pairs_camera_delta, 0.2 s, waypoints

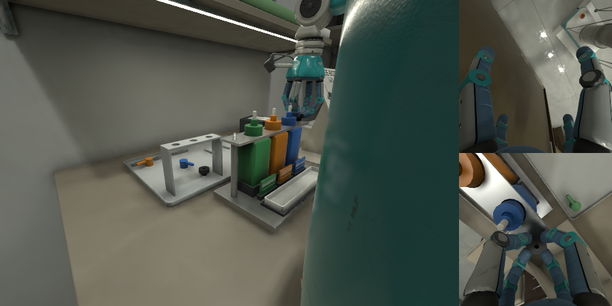R 178 -103 470, -2 94 35, 67 -25 70, 21, tips 0 -16 122, 18 0 123, 0 19 123, -17 0 122. L -445 50 -293, 0 94 35, 51 -30 81, 126, tips 0 73 123, 73 0 123, 0 -73 123, -73 0 123. Base. Head -60 20. Camera 222, 0 -94 -35

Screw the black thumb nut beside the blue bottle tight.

R: position x=+0 y=-1 z=+0 rotation rx=-0.5 ry=+25.3 rz=+9.4 grip=-14 thumb thumb_x=+0 thumb_y=+9 thumb_z=-5 index index_x=-18 index_y=+0 index_z=-9 middle middle_x=+0 middle_y=-17 middle_z=-8 ring ring_x=+14 ring_y=+0 ring_z=-7 | L: position x=+0 y=+0 z=+0 | base forward=+0 left=+0 turn_left=+0.0
